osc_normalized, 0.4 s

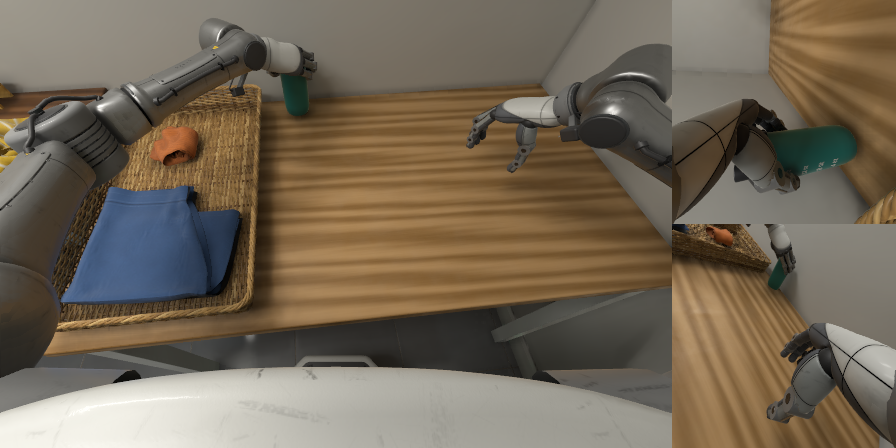R 567 -326 924, 0 0 -100, 81 58 0, 77, tips 11 4 134, 25 97 136, 6 98 135, -11 98 131. L 886 119 906, 74 0 -67, 0 100 0, 66, tips 12 -11 134, 25 -92 136, 6 -93 136, -11 -90 131. Base. Head 0 58. Camera 125 -1 1361, 52 0 -85, 0 -100 0

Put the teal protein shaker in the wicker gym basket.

[0.000, 0.000, 0.000, 0.000, 0.000, 0.000, -0.49, 0.000, 0.000, 0.000, 0.000, 0.000, 0.000, 0.000, 0.000, 0.000, 0.000, 0.000, 0.000, -0.016, 0.002, 0.161, -0.006, 0.001, 0.006, 0.01, -0.007, 0.001, 0.000, 0.000, 0.000, 0.000, 0.000, 0.000, 0.000, 0.000, 0.000, 0.000, 0.000, 0.000, 0.000, 0.000, 0.000]
